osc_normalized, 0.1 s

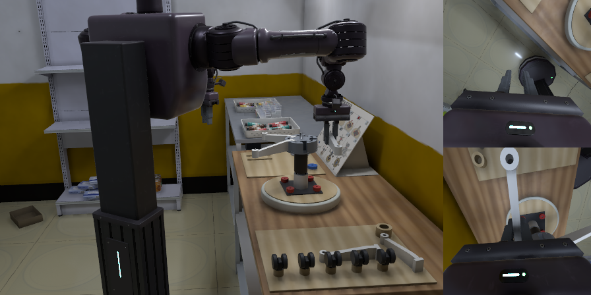R 449 -415 274, 0 -1 -100, -46 89 -1, 13. L 519 104 279, 0 0 -100, -44 -90 0, 25. Base. Camera -927 -746 693, 84 46 -30, 47 -88 -3

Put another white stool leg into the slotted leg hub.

[0.105, 0.039, 0.023, -0.007, 0.002, 0.321, 0.99, 0.000, 0.000, 0.000, 0.000, 0.000, 0.000, 0.55, 0.000, 0.000, 0.000]
